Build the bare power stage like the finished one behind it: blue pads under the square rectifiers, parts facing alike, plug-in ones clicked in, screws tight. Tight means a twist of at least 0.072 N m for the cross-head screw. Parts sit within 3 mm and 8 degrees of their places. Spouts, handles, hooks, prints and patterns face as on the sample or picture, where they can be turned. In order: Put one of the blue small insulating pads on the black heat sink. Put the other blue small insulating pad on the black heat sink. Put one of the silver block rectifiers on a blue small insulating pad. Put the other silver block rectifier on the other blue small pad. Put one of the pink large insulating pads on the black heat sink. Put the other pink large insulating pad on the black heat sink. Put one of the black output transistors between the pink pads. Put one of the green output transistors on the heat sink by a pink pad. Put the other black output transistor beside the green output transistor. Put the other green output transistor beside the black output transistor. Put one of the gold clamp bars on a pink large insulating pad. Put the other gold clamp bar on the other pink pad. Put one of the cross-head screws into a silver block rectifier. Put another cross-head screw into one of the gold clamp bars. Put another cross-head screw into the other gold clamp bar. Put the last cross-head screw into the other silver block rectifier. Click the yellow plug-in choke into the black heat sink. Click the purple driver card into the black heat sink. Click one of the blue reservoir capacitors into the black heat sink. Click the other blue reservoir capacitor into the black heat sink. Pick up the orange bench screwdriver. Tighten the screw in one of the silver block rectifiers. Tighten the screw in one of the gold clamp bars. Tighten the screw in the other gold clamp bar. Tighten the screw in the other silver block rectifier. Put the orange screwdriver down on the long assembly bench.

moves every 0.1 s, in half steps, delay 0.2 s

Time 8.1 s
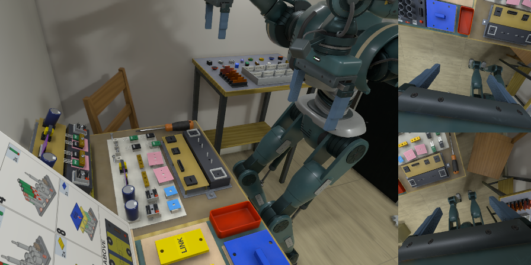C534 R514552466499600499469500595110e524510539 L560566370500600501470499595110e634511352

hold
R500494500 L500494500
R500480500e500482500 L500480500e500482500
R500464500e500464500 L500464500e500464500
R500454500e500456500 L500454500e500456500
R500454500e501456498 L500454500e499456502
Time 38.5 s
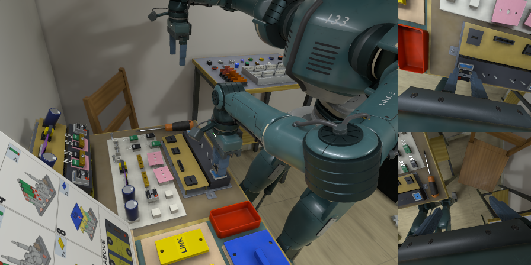C534 R484582488499600500465500594110e533537544 L521621385500600500466500594028e548553316

L500512500
L500508500
hold
hold
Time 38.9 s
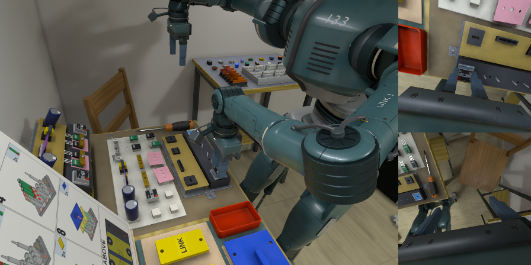C534 R484582488499600500465500594110e533537544 L520623385500600500466500594028e548555316

L500500500500500500505
hold
hold
hold
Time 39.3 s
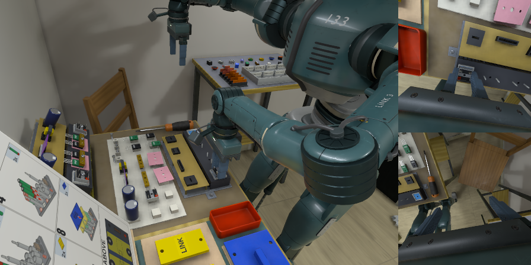C534 R484582488499600500465500594110e533537544 L520624385500600500466500594033e548555316

hold
L500490500
L498480499
L485474493
L469472486
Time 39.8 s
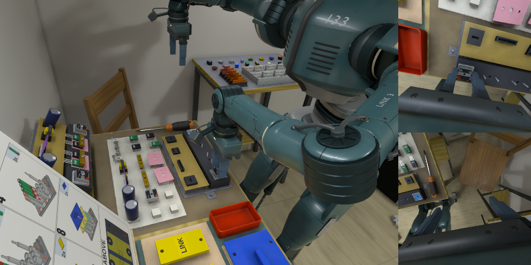C534 R484582488499600500465500594110e533537544 L520622385500600500466500594033e548554316

L441478473
L418486461500500500504
L407494456
L403500454
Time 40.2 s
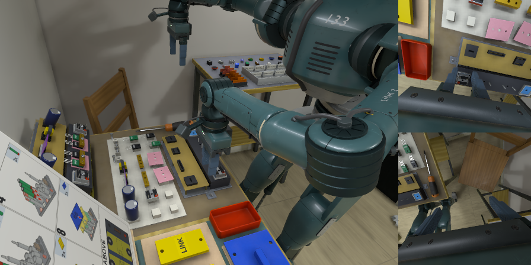C534 R484582488499600500465500594110e533537544 L511617381500600500466500594033e548551316

L401502456
L405506457
L419518464
L436528471
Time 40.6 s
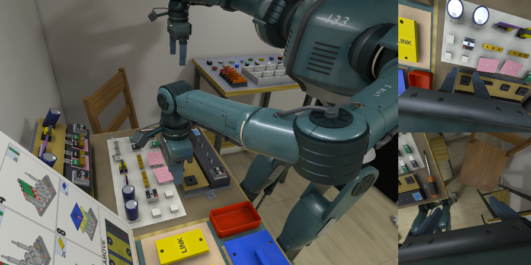C534 R484582488499600500465500594110e533537544 L489617371501600501466499594037e544550320

L463530484
L487526494
L500516500
hold
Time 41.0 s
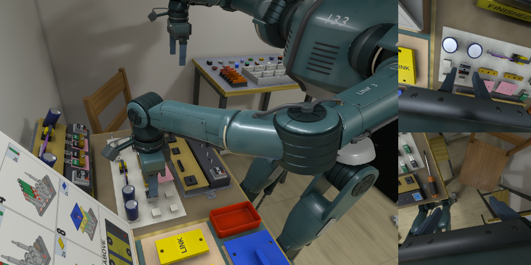C534 R484582488499600500465500594110e533537544 L478622366501600501466499594037e540552327

hold
L500500500
hold
L500504500
L500510500500498500500
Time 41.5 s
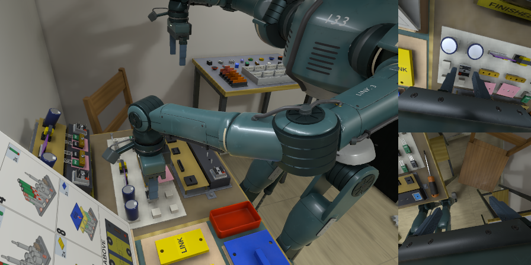C534 R484582488499600500465500594110e533537544 L478624366500600501466499594037e540553327

L500516500
L500518500
L500516500
L500512500
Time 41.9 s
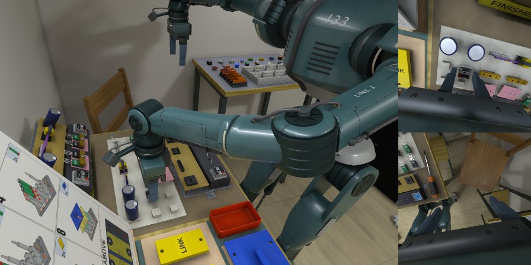C534 R484582488499600500465500594110e533537544 L478626366500600501465499594037e540554327

L500506500
L500502500
L500500500500500500488
hold
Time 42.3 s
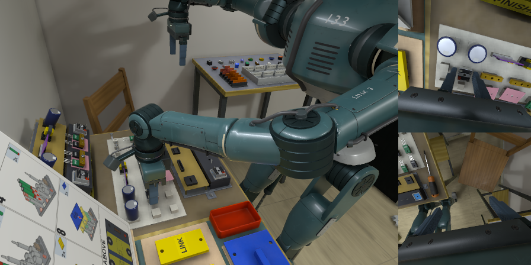C534 R484582488499600500465500594110e533537544 L478628366500600501465500594037e540555328

L500500500
hold
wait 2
L501490504
L504480514
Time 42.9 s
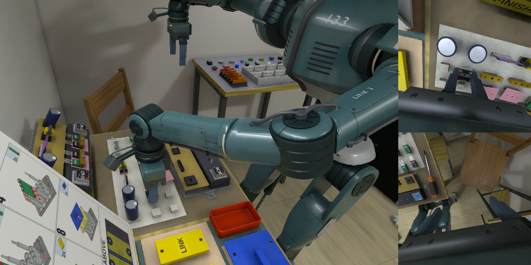C534 R484582488499600500465500594110e533537544 L478628366500600501465500594028e540555328

L514476536
L523478560
L529482581
L532486592
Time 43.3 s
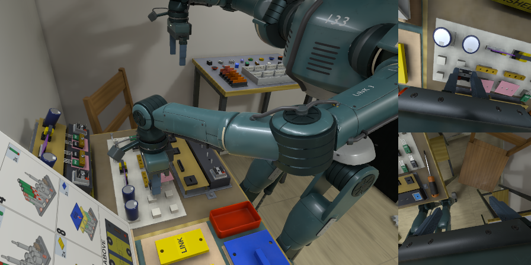C534 R484582488499600500465500594110e533537544 L480624372500600501465500594028e540554328

L533488594
L533488594
L533488594
L533488593
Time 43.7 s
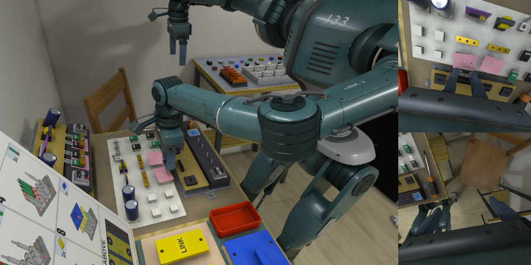C534 R484582488499600500465500594110e533537544 L487621392500600500465500594028e536553334

L533488593
L533490594
L533492594
L532494590
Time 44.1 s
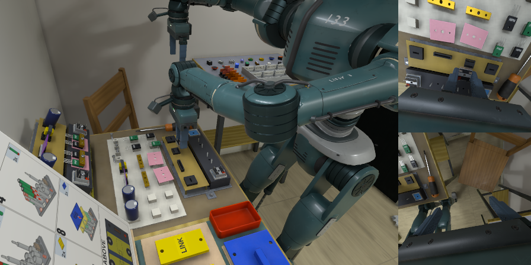C534 R484582488499600500465500594110e533537544 L495619412500600500465500594028e532553345

L526500576
L520508555
L511514531
L505518512
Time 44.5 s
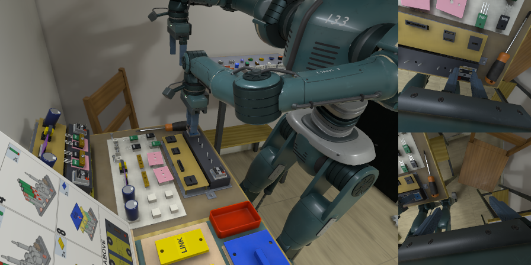C534 R484582488499600500465500594110e533537544 L502618430501600500465500594028e529554360

hold
hold
L498500499
hold
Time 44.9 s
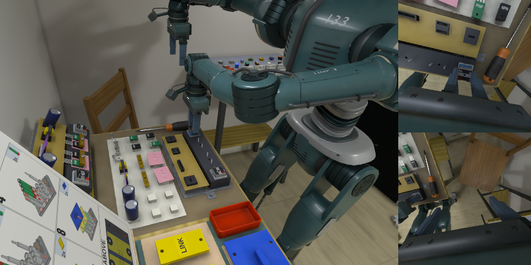C534 R484582488499600500465500594110e533537544 L503621433501600500465500594028e530555363

hold
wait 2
L500506500
L500510500
L500512500
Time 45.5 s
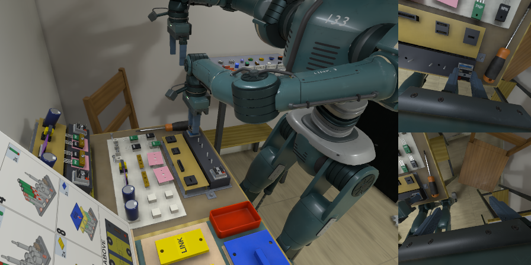C534 R484582488499600500465500594110e533537544 L503621433501600500465500594028e530555363

L500512500
L500508500
L500504500
hold
